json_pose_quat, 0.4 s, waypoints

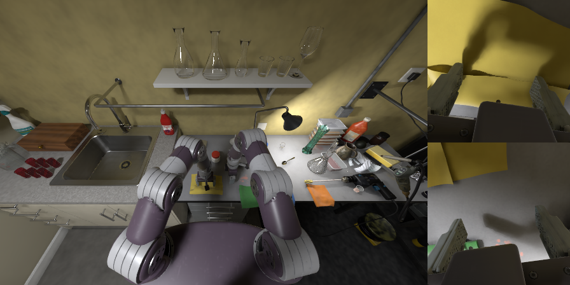R 489 -114 850, 0 0 -100, 100 0 0, 94. L 441 48 826, 1 0 -100, -3 -100 0, 92. Base. Head 0 48. Camera 23 -1 1694, 67 0 -75, 0 -100 0
{"right": {"position": [0.489, -0.114, 0.850], "rotation": [0.001, -0.705, -0.709, 0.001], "gripper": 0.094}, "left": {"position": [0.441, 0.048, 0.826], "rotation": [0.001, 1.000, -0.016, 0.004], "gripper": 0.092}, "base": [0.000, 0.000, 0.000], "head": [-0.002, 0.838]}

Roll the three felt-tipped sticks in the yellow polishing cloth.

{"left": {"position": [0.419, 0.048, 0.841], "rotation": [0.001, 0.999, -0.039, 0.004]}}
